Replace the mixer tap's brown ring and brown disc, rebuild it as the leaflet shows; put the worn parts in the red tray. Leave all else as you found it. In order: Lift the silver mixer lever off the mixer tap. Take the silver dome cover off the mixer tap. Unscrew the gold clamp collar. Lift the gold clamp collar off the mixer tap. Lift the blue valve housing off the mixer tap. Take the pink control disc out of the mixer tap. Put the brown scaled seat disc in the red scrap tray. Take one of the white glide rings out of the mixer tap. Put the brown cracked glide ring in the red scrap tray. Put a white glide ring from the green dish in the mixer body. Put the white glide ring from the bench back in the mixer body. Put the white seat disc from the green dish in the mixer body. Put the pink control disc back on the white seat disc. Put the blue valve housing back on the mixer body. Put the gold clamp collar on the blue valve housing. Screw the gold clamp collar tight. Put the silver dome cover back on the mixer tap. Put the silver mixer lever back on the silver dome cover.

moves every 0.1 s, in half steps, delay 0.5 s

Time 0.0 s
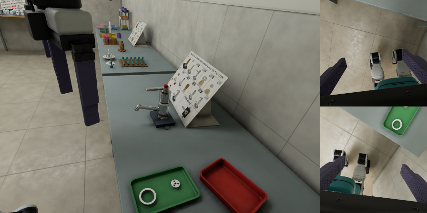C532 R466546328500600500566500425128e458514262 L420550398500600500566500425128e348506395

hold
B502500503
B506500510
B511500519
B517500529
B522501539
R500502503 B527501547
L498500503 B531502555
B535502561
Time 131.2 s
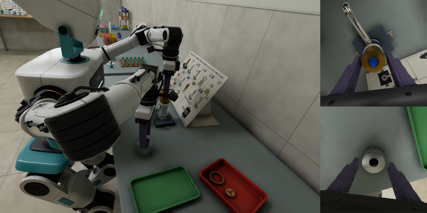C532 R499613377500600500485500401067e480538304 L518593432500600500494500600057e486541499

L500500500500382500500e485474494
L500500500500384500500
L498498499500384500500e483472493
L498500499500384500500
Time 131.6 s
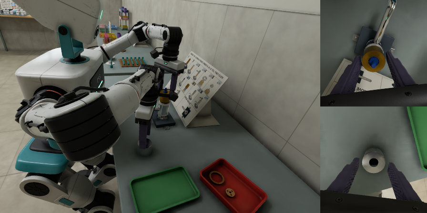C532 R499613377500600500485500401067e480538304 L518593432500600500419500558057e484535498

L500500500500384500500e481470489
L500500500500384500500
L500498500500384500500e479470485
L500500500500384500500
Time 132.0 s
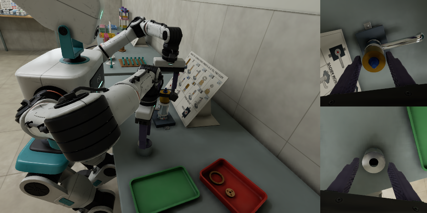C532 R499613377500600500485500401067e480538304 L518593432500600500404500473057e480530497

L500500500498382499500e476470482
L500500500498382499500e482478487
L500498500500384500500e495492496
L500500500499384502500e500498497
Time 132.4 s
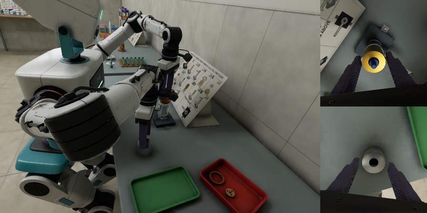C532 R500613377500600500485500401067e480538304 L518593432500600500451500413057e476523494

L500502500500384500500e500500500
L501500498500384500500
L500500500498384499500
L500500500500388500500e475472477
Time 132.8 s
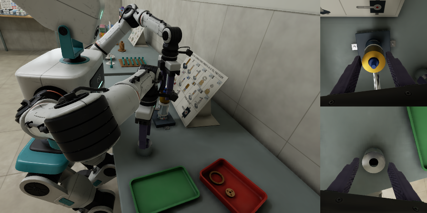C532 R499613377500600500485500401067e480538304 L518593432501600500548500412057e472517491

L500500500500410500500
L503498500500438500460
L500498500500470500460
L500500500500492500460
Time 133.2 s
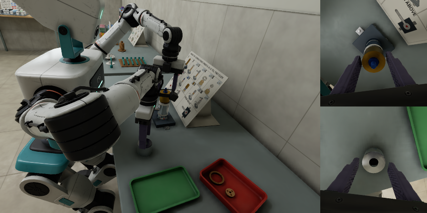C532 R499613377500600500485500401067e480538304 L518593432500600500598500482057e471516490

hold
L500500500500500500460
L500500500500500500490
L500500500500500500490
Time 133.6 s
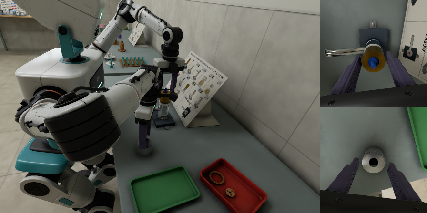C532 R499613377500600500485500401067e480538304 L518593432500600500590500544057e467512486

L500500500500500500490
hold
hold
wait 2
L500500500500522500500
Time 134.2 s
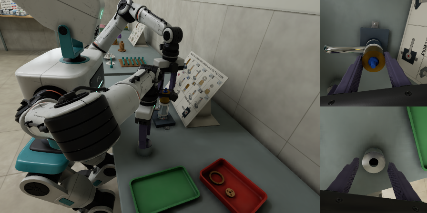C532 R499613377500600500485500401067e480538304 L518592432500600500586500552048e467511485

L500500500500548500500
L500500500500580500500e514518518
L500502500500604500500e528534533
L500500500500614500500
L500500500500616500500
L502500501498616499500
L502500501500616500500e519530519
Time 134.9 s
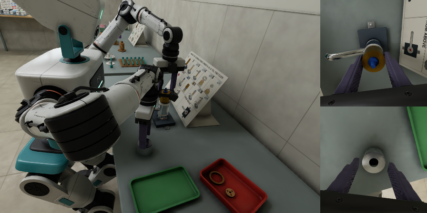C532 R499613377500600500485500401067e480538304 L518592432500600500596500528048e468513487

L502500501500616500500
L502500501500618500500e516528512
L502500501500618500500
L502500501500616500500e512522507
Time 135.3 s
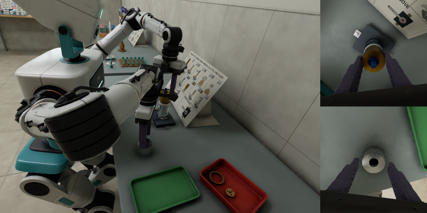C532 R499613377500600500485500401067e480538304 L518593432500600500583500445048e475521493

L502500501500616500500e509514504
L500500500500616500500
L500500500500616500500e514524505
L500500500500618500500
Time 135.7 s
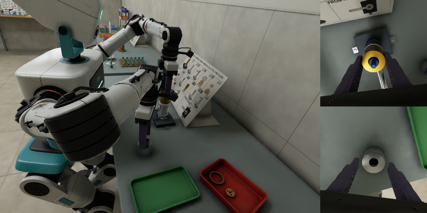C532 R499613377500600500485500401067e480538304 L518593432500600500509500400048e479527496

L500500500500618500500e513522502
L500500500500616500500
L500502500500616500500e513522499
L500500500500618500500
